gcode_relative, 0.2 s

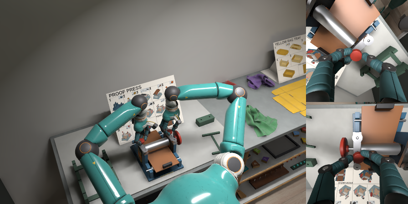R 427 -178 182, 0 0 -100, 7 100 0, 20, tips 0 -17 144, 12 16 146, -12 23 147. L 448 -18 183, -1 0 -100, -56 83 1, 22, tips 0 19 145, 12 -19 146, -12 -20 146. Base. Camera -371 443 1177, 65 -42 -63, -54 -84 0

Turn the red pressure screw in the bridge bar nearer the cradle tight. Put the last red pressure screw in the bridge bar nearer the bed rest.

T1 G91 G1 X0.2 Y-0.5 Z0.3 A-0.1 B0.1 C5.7 S25.2
T1 M100 (thumb) 0.0 -3.6 0.4
T1 M100 (index) 0.0 3.0 0.2
T1 M100 (middle) 0.0 3.3 0.3
T2 G91 G1 X-0.1 Y0.0 Z0.5 A-0.2 B-0.2 C5.5 S26.9
T2 M100 (thumb) 0.0 3.0 0.2
T2 M100 (index) 0.0 -3.3 0.2
T2 M100 (middle) 0.0 -3.4 0.1
